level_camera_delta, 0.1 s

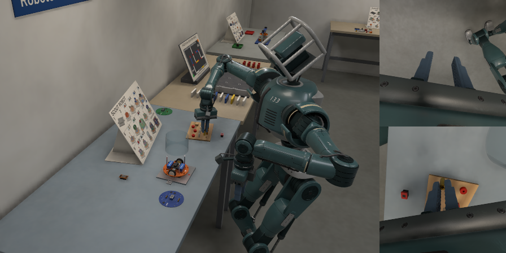R 111 892 1618, 0 100 0, -96 0 -28, 9. L 207 796 981, 1 100 0, 44 -1 90, 37. Base. Camera 1819, 2 48 88, 100 -4 0

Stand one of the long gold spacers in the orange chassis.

R480488450500511500491 L500500500 B500500500
